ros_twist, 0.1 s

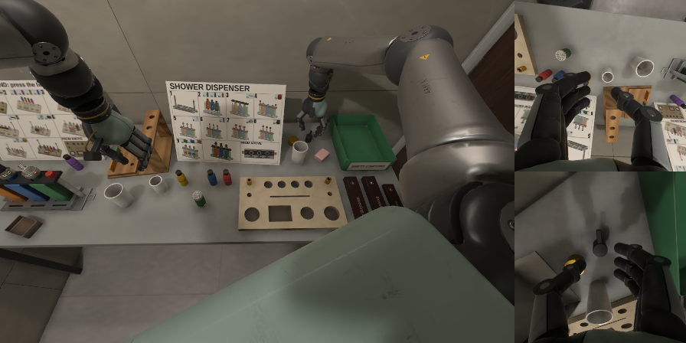R 593 -505 74, -6 -4 -100, -74 -67 8, 42, tips 0 -31 145, 23 29 146, 0 29 146, -23 29 147. L 556 117 252, 1 1 -100, 40 92 1, 30, tips 0 25 145, 23 -23 147, 0 -23 147, -23 -23 147. Base. Head -26 55. Camera 122 -33 667, 51 -25 -82, -43 -90 0

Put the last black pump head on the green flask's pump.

right_twist: {linear: {x: 0.001, y: 0.000, z: -0.018}, angular: {x: 0.00, y: 0.00, z: 0.00}}
right_gripper: {position: 0.042}
right_thumb: {thumb_x: 0.000, thumb_y: 0.000, thumb_z: 0.000}
right_index: {index_x: 0.000, index_y: 0.000, index_z: 0.000}
right_middle: {middle_x: 0.000, middle_y: 0.000, middle_z: 0.000}
right_ring: {ring_x: 0.000, ring_y: 0.000, ring_z: 0.000}
left_twist: {linear: {x: 0.000, y: 0.000, z: 0.000}, angular: {x: 0.00, y: 0.00, z: 0.00}}
left_gripper: {position: 0.030}
left_thumb: {thumb_x: 0.000, thumb_y: 0.000, thumb_z: 0.000}
left_index: {index_x: 0.000, index_y: 0.000, index_z: 0.000}
left_middle: {middle_x: 0.000, middle_y: 0.000, middle_z: 0.000}
left_ring: {ring_x: 0.000, ring_y: 0.000, ring_z: 0.000}
cmd_vel: {linear: {x: 0.000, y: 0.000}, angular: {z: 0.00}}
head: {pan: 0.00, tilt: 0.00}
